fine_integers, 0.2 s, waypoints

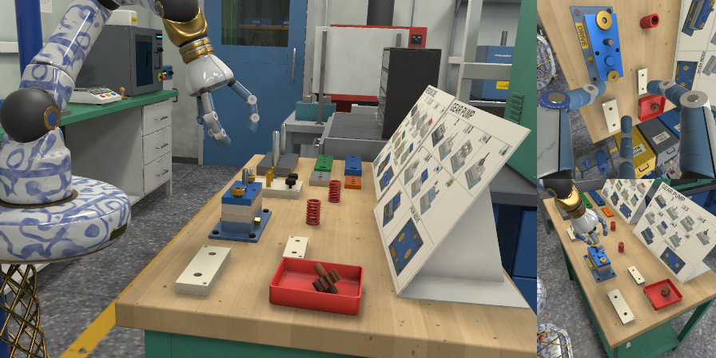R 471 50 1048, 41 6 -91, 82 -46 34, 61, tips 0 -39 146, 34 19 146, -33 19 147. Base. Camera 811 -840 1210, -28 93 -25, 96 29 4
47051,4963,104831,24876,15229,5774,6137,0,-3884,14641,3363,1923,14649,-3334,1919,14698,0,0,0

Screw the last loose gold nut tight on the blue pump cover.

46227,4929,106936,24074,14757,7387,6877,0,-4370,14641,3784,2194,14649,-3684,2113,14698,1,0,-4
